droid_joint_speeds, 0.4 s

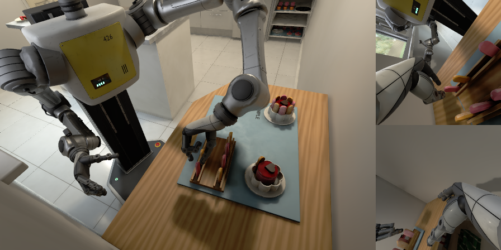R joints -49 0 -16 135 -42 1 130, 357 -226 906, 81 59 4, 59 -81 -6, 104, tips 9 -10 133, 25 112 135, 7 113 135, -11 113 131. L joints 104 40 -122 86 -2 54 25, 578 -31 962, 20 -46 -87, 92 40 0, 8, tips 16 -33 134, 16 -67 135, 7 -47 80, -11 -43 71. Torso joints 679. Base. Camera 796 -245 1420, -52 46 -72, 73 67 -9

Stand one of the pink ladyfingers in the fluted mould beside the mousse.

[0.00, 0.00, 0.00, 0.00, 0.00, 0.00, 0.00, 0.00, 0.000, 0.000, 0.000, 0.000, 0.000, 0.000, 0.000, 0.000, 0.000, 0.000, 0.000, 0.000, -0.02, -0.01, 0.00, 0.00, -0.01, -0.01, -0.01, 0.92, 0.000, 0.000, 0.000, 0.000, 0.000, 0.000, 0.000, 0.000, 0.000, 0.000, 0.000, 0.000, 0.000, 0.000, 0.000, 0.000]
